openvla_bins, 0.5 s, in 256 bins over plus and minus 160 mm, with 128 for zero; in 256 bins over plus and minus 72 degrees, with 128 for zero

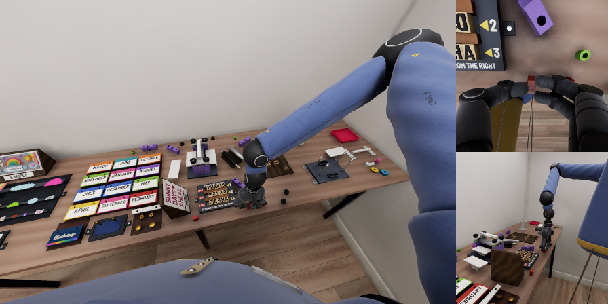R 100 258 735, 1 66 75, 99 -13 10, 8, tips 0 -17 158, 15 14 160, -15 14 160. Base. Camera 756, 0 -67 -74

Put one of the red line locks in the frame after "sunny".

81 85 109 128 128 126 0 128 129 128 128 127 128 128 127 127 128 128 128
